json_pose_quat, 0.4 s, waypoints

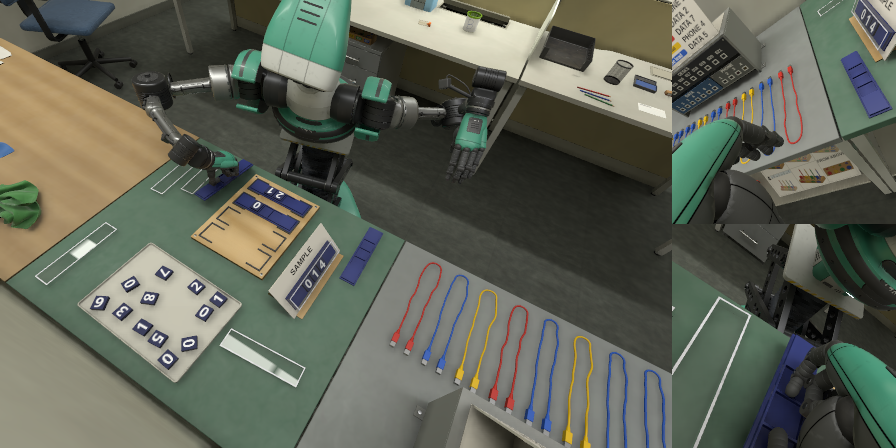R 409 -198 32, 0 0 -100, -93 36 0, 19, tips 17 23 107, 17 69 108, 6 44 69, -10 40 61, -22 40 56. L 300 459 216, 0 0 -100, -100 0 0, 96, tips 15 12 123, 21 -106 124, 4 -106 125, -13 -107 122, -28 -104 102. Base. Camera 1047 261 821, -59 -8 -81, -25 96 9
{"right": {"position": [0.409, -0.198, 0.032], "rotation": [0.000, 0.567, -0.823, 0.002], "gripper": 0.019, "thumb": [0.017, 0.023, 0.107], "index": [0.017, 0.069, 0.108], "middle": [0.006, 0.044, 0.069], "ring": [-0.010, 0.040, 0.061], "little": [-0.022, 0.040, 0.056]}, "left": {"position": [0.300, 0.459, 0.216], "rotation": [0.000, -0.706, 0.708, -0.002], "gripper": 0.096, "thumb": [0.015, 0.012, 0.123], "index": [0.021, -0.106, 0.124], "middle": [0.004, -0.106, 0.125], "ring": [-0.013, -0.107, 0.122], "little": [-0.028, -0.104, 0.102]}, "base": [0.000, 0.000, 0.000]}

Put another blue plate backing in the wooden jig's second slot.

{"right": {"position": [0.454, -0.150, 0.059], "rotation": [0.009, 0.359, -0.933, -0.003], "gripper": 0.004, "thumb": [0.017, 0.030, 0.104], "index": [0.019, 0.059, 0.104], "middle": [0.006, 0.044, 0.065], "ring": [-0.010, 0.042, 0.058], "little": [-0.022, 0.041, 0.053]}, "left": {"position": [0.301, 0.459, 0.215]}}
